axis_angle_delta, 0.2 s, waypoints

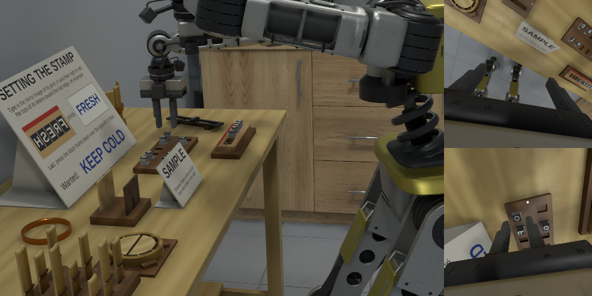R 482 -464 841, 0 1 -100, -96 29 0, 29. L 397 -74 1058, 0 0 -100, 0 -100 0, 110. Base. Camera 384 1370 1427, -2 -94 -34, -100 4 -6

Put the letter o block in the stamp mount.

right position: 0.1 -0.1 -0.3; rotation: -0.70 -0.72 -0.04 0.5
left position: 0.0 0.0 0.0
base: 0.0 0.0 0.0
